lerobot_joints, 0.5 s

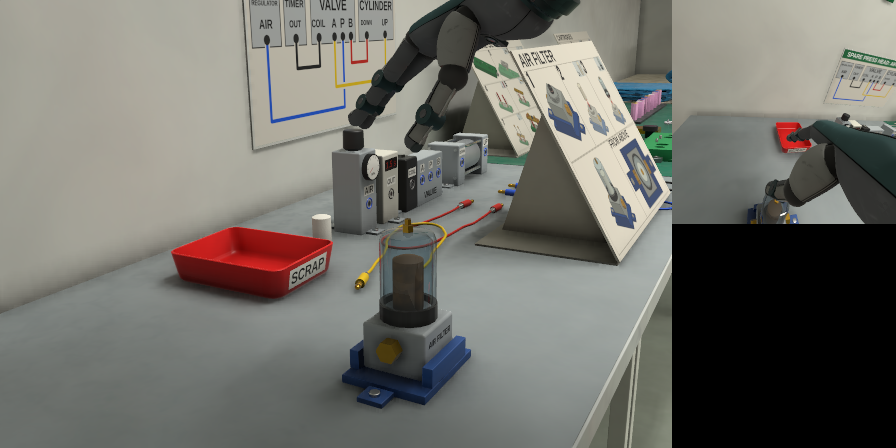R joints -15 81 141 -88 44, 331 106 217, 16 47 -87, 95 -33 0, 83, tips 15 28 125, 23 117 119, 4 136 115. Torso joints 980. Camera -24 538 297, 69 -68 -27, -71 -70 -3
{"j1.pos": -14.6, "j2.pos": 81.3, "j3.pos": 141.0, "j4.pos": -88.5, "j5.pos": 44.0, "grip.pos": 87, "thumb_x.pos": 14.9, "thumb_y.pos": 27.8, "thumb_z.pos": 124.9, "index_x.pos": 23.5, "index_y.pos": 116.8, "index_z.pos": 119.3, "middle_x.pos": 3.8, "middle_y.pos": 135.7, "middle_z.pos": 115.2, "t1.pos": 980.0}

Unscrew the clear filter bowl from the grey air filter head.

{"j1.pos": -14.7, "j2.pos": 81.3, "j3.pos": 141.0, "j4.pos": -88.5, "j5.pos": 44.0, "grip.pos": 94, "thumb_x.pos": 14.9, "thumb_y.pos": 29.0, "thumb_z.pos": 124.7, "index_x.pos": 24.9, "index_y.pos": 128.0, "index_z.pos": 112.5, "middle_x.pos": 3.8, "middle_y.pos": 141.7, "middle_z.pos": 112.2, "t1.pos": 980.0}
